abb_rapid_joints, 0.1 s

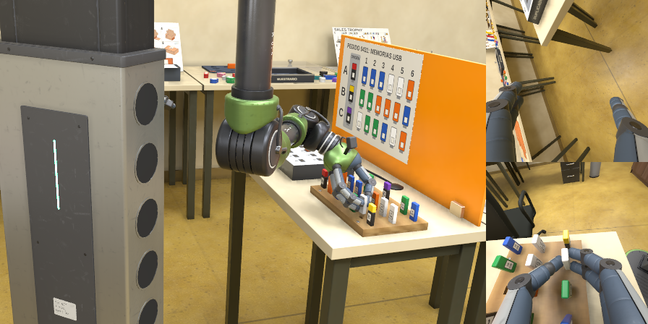R joints -1 -8 98 -64 -89 -151, 340 -393 815, -54 -57 -63, -69 72 -6, 5, tips 0 -12 145, 12 10 146, -12 10 146. L joints 0 -8 119 0 -104 0, 510 221 865, 72 0 -69, -69 0 -72, 126, tips 0 75 145, 12 -74 147, -12 -74 147. Torso joints 623. Base. Camera -800 -544 1263, 89 34 -31, 37 -93 5
T_ROB_R: MoveAbsJ [-0.8,-7.7,97.7,-63.7,-88.7,-150.6], vmax, fine, tool0;
T_ROB_R: g_MoveTo 4.7;
T_ROB_R: Set_thumb [0.0,-11.9,144.9];
T_ROB_R: Set_index [11.5,9.5,146.3];
T_ROB_R: Set_middle [-11.5,10.3,146.1];
T_ROB_L: MoveAbsJ [0.1,-8.5,118.7,0.1,-103.9,-0.1], vmax, fine, tool0;
T_ROB_L: g_MoveTo 126.1;
T_ROB_L: Set_thumb [0.0,75.2,145.4];
T_ROB_L: Set_index [11.5,-74.1,146.5];
T_ROB_L: Set_middle [-11.5,-74.1,146.5];
Set_torso [623.4];
Set_base [0.0,0.0,0.0];

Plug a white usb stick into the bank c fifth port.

T_ROB_R: MoveAbsJ [-0.9,-8.0,104.6,-63.8,-91.7,-156.5], vmax, fine, tool0;
T_ROB_R: g_MoveTo 0.0;
T_ROB_R: Set_thumb [0.0,-5.0,142.3];
T_ROB_R: Set_index [11.5,3.7,143.5];
T_ROB_R: Set_middle [-11.5,3.8,143.4];
Set_base [0.0,-0.1,0.0];
